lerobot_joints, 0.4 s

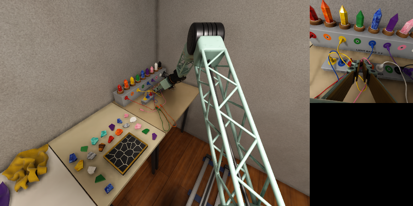R joints 1 60 79 77 36 -118, 1103 167 74, 44 56 -71, 79 -62 0, 11. Torso joints 155. Base. Head -2 40. Camera 65 207 774, 77 -3 -64, -4 -100 0
{"j1.pos": 1.3, "j2.pos": 60.5, "j3.pos": 79.5, "j4.pos": 77.3, "j5.pos": 35.5, "j6.pos": -117.6, "grip.pos": 6, "t1.pos": 155.1, "forward.pos": 0.0, "left.pos": 0.0, "turn_left.pos": 0.0, "pan.pos": -2.1, "tilt.pos": 39.9}

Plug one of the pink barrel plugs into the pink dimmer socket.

{"j1.pos": 1.2, "j2.pos": 61.3, "j3.pos": 79.5, "j4.pos": 78.4, "j5.pos": 35.0, "j6.pos": -118.4, "grip.pos": 0, "t1.pos": 155.0, "forward.pos": 0.1, "left.pos": 0.0, "turn_left.pos": 0.0, "pan.pos": -2.0, "tilt.pos": 39.9}
